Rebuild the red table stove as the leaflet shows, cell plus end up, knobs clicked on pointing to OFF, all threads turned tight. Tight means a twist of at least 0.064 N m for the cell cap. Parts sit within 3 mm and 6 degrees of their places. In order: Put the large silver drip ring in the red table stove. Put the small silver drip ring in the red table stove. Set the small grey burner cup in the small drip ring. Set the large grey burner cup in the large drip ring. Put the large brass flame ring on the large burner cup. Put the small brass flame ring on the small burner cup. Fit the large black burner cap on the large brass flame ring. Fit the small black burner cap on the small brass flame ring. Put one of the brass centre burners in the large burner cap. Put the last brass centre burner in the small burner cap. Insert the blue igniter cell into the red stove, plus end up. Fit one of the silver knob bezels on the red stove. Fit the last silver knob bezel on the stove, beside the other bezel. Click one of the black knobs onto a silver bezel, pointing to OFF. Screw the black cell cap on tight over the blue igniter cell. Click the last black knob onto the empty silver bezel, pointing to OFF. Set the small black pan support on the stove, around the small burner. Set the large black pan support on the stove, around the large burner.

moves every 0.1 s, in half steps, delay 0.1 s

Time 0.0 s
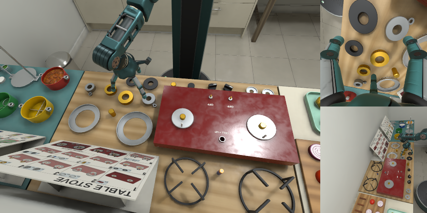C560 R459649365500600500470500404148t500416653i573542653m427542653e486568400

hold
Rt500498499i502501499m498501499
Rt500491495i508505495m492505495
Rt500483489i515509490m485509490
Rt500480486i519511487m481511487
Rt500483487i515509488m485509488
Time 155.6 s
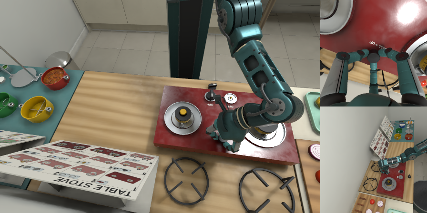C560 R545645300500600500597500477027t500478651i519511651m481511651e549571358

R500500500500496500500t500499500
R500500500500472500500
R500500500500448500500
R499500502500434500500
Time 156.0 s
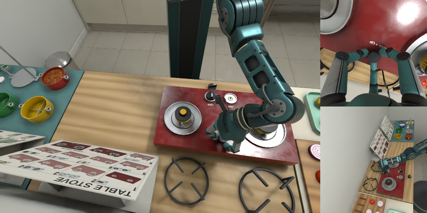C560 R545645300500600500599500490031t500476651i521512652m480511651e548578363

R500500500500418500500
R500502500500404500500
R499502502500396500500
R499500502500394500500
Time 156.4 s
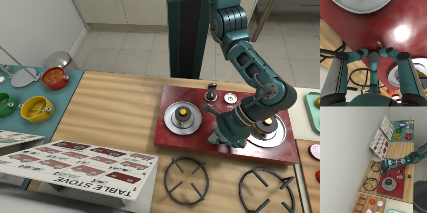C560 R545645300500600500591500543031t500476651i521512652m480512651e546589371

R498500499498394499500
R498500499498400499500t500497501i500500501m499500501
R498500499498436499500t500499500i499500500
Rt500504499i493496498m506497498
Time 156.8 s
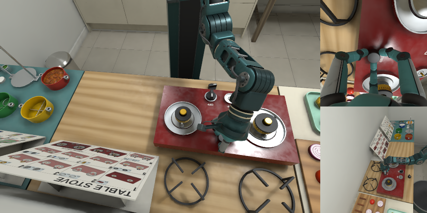C560 R545645300500600500535500594031t500476651i521512652m480512651e541598381

Rt500510496i487493494m512493494
Rt500511496i486492493m514492493
Rt500506498i489494495m510494495
hold
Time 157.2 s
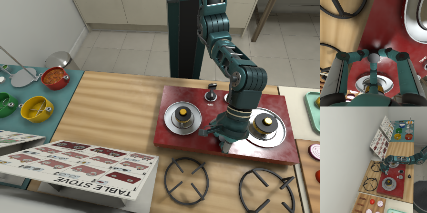C560 R545646300500600500525500597026t500479650i519511651m481511651e540598382

hold
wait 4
R500498500502540501500
R500498500502584501500
R500500500500602500500
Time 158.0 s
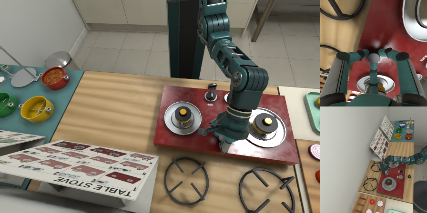C560 R545645300500600500536500593026t500478651i519511651m481511651e541598381

R500500500500604500500t500507497i488493494m512493494
R501498498499602502500
R501498498499602502500
R501498498500590500500
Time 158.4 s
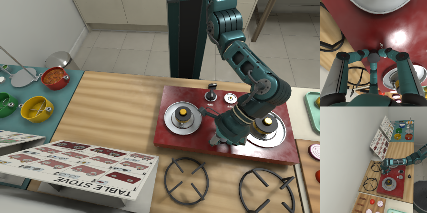C560 R545646300500600500594500533026t500479651i519511651m481511651e547585369

R501498498500578500500
R501498498500566500500t500505498i491495496m508496496
R501498498500540500500t500501499i497499499m502499499
R500498500501516498500t500499500i501500500m499500500
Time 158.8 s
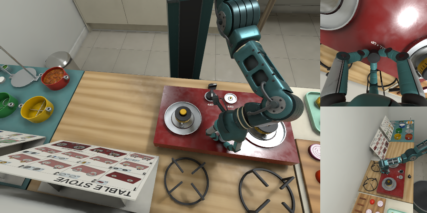C560 R545646300499600500598501479026t500479651i519511651m481511651e549571358

R500498500501504498500t500499500i501501500m499501500
R501500498500496500500t500499500
R501500498500472500500
R502500501500448500500
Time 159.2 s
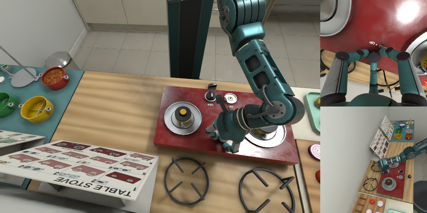C560 R545645300500600500598500479030t500477651i521512652m480512651e548573360

R499500502500436500500
R499500502500422500500
R500502500501406498500
R500502500500398500500
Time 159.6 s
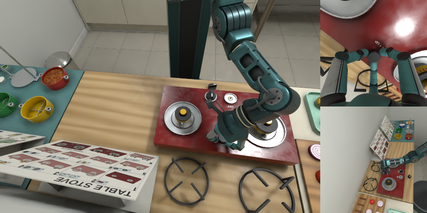C560 R545645300500600500597500523031t500476651i521512652m480511651e547585368

R498500501498396499500
R498500501498394499500
R498500499500398500500t500498502i501501501m499501502
R498500499500432500500t500501502m498501502
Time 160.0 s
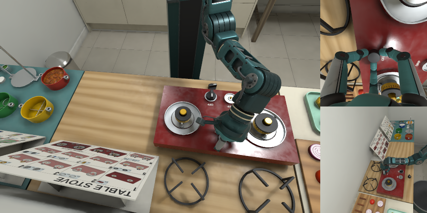C560 R545645300500600500544500590031t500476651i521512652m480512651e541597380

R498500499498476499500t500502501m498501501
R499502502500530500500t500503499i495497498m505497498
R501502502500574500500t500507497i488493495m512493495
R502500499500598500500t500511495i483490492m517490492
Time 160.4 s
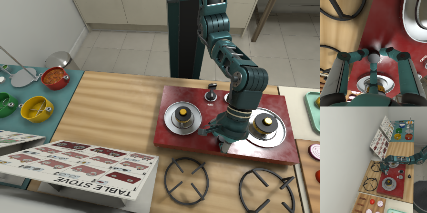C560 R545645300500600500541500591029t500478652i520512652m480512652e542597380

R501500498500604500500i486492494
R501500498500604500500m513492494
R501498498500604500500
R501498498501592502500
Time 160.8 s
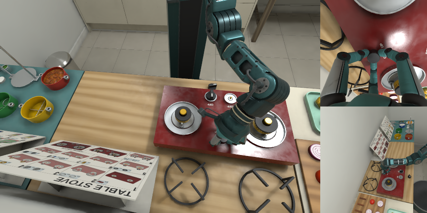C560 R545646300501600500589499546026t500479651i518511651m482511651e546590373

R501500498501580502500
R501500498500570500500t500508497i489493495m511493495
R501498498501546498500t500503499i495497498m505497498
R499498498502522499500t500499500i501500500m499500500
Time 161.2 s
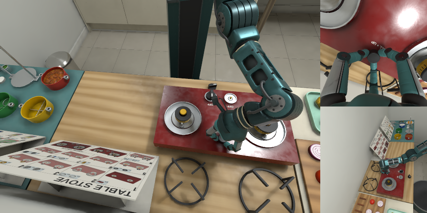C560 R545646300500600499599500485026t500479651i518511651m482510652e548575361

Rm499501500
Rt500498500i501501500m498501500
R500500500500480500500t500498500i501501500m498501500
R502500501500456500500
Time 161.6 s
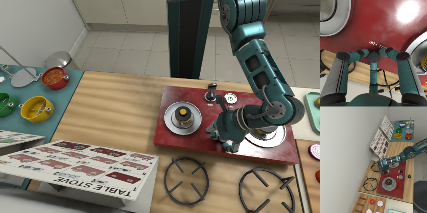C560 R545646300500600500597500476030t500477652i521512652m480511652e549569357

R501500502500442500500i500500499
R499500502500430500500
R499502502500412500500
R500502500500400500500m499500500
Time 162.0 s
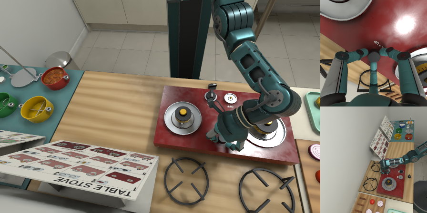C560 R545645300500600500597500524032t500475652i522512651m479512652e547587370

R499500502500394500500t500499500i501500501m499501500
R498500501498394499500
R498500501498396499500
R498500499498416499500t500503501i497498501m503498501
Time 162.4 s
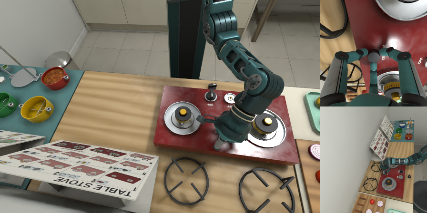C560 R545645300500600500559500580034t500475652i522513652m478513652e543595378

R498500499500456500500
R500502500500508500500t500499500i499500500m501500500
R500502500500558500500t500504498i494497497m506497497
R500502500500590500500t500502500i498499499m502499499
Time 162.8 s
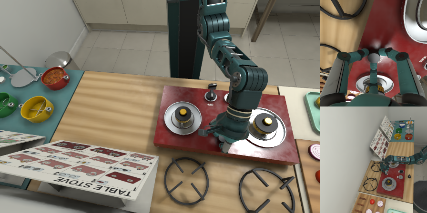C560 R545646300500600500536500593031t500476652i520512653m479512653e541597380

R501500498500602500500i499499500m502499500
R501500498500606500500t500501500i497498499m504498499
R501500498502604501500t500505497i490494496m510494496
R501500498502598501500t500508496i487493494m512493494
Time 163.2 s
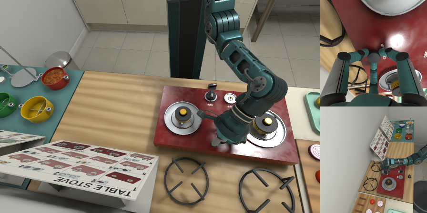C560 R545646300501600499585500552029t500478653i520512653m480511653e545591374

R501498498501584502500t500506497i489494495m510495495
R501498498501574502500i489494495
R500498500500558500500t500503499i494496498m505497498
R500498500500534500500t500501500i499500500m501500500
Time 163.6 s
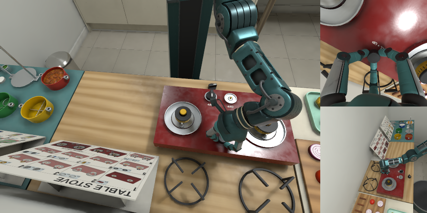C560 R545646300500600500599500485026t500478652i519511652m482510652e548573359

Rt500499500i501501500m499500500
R500498500t500499500i501501500m499501500
Rt500498500i502501500m498501500
Rt500498500i502501500m498501500
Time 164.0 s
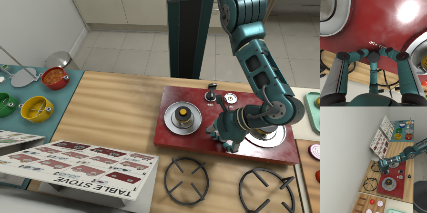C560 R545646300500600500597500476030t500477652i521512653m480511652e549570358

Rm498501500
R500500500500490500500m498501500
R500500500500464500500t500499500i501501500m498501500
R499500502500444500500t500498500m498501500
R499500502500432500500
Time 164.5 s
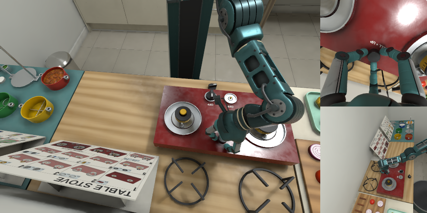C560 R545646300500600500599500487034t500475652i523513653m478513652e548575361

R500500500500416500500
R502502501500402500500
R499502502500396500500
R498500501500396500500
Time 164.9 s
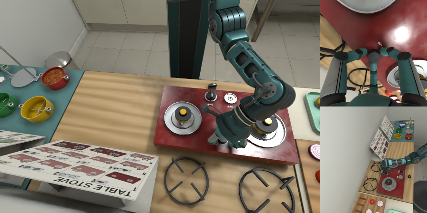C560 R545646300500600500588500547037t500473652i523513653m477513652e546589372

R498500501498394499500
R498500499498404499500t500502500i497498500m502499500
R498500499498444499500t500508500i495497500m504498500
R500500500500484500500t500509500
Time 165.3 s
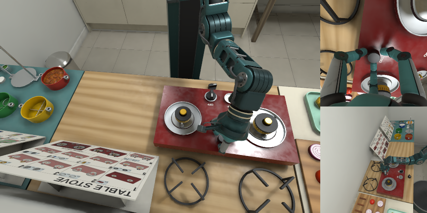C560 R545646300500600500532500595037t500473652i523513653m477513652e540598381

Rt500504500i495497500m504498500
Ri499499499m501500500
Rt500506497i490494495m508495496
Rt500512494i483490491m515491492
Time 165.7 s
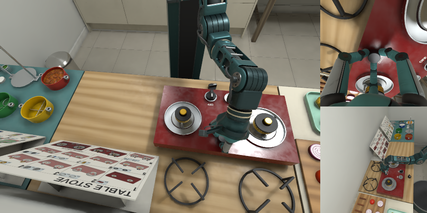C560 R545645300500600500525500597028t500479653i520512653m480512653e540598381

Rt500514494i481489490m517490491
R500500500t500514494
R500500500500518500500
R500500500500544500500
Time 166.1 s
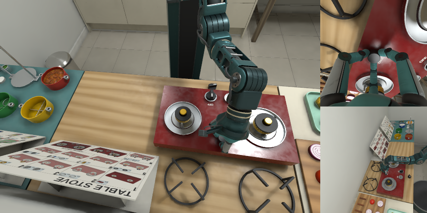C560 R545646300500600500527500596025t500480652i519511652m481511652e540598381

R500500500500562500500
R500500500500568500500
R502500501500568500500t500515493i480488489m518489490
R502500501500568500500
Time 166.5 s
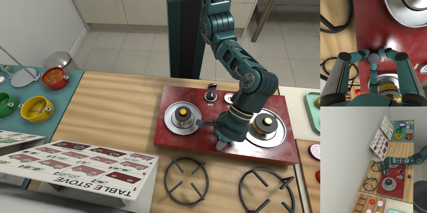C560 R545646300500600500566500575025t500480652i518511652m481511652e544594377

R502500499500570500500
R502500499500570500500
R502500499500570500500
R502500499500568500500
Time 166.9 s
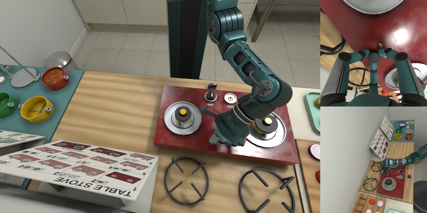C560 R545646300500600500592500538025t500480652i518511652m481511651e546588371

R502500499502568501500
R503500497501568498500
R501498498501552498500
R501498498500524500500
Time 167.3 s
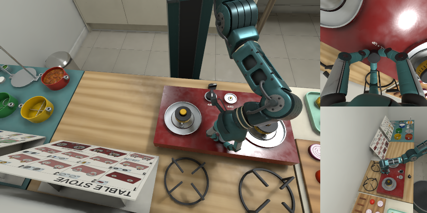C560 R545646300500600500599500488025t500480652i519511652m481511651e548575361

hold
hold
Rt500511495i486491493m513492494
R501498498501502498500t500503499i496497499m504498499
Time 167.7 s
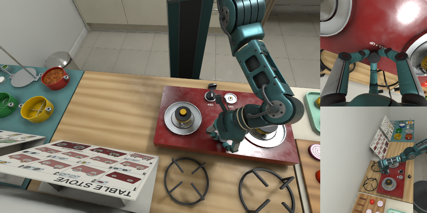C560 R545646300499600500597501477025t500480652i518511652m481511651e549571358

R502498499500504500500t500499500i501500500m499500500
R502500499500500500500t500499500i501501500
R502502499500476500500t500498499i501501499m498501499
R501500498500452500500t500498499i502501499
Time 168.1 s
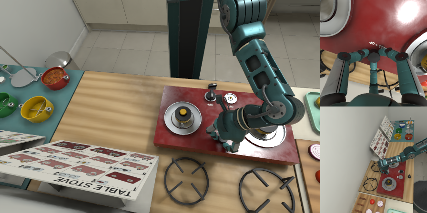C560 R545646300500600500597500476029t500478652i520512653m480512652e549570358

R500500500500442500500t500498499i502501499m498501500
R499500502500430500500t500498500
R499502502500412500500t500499500
R499502502500398500500
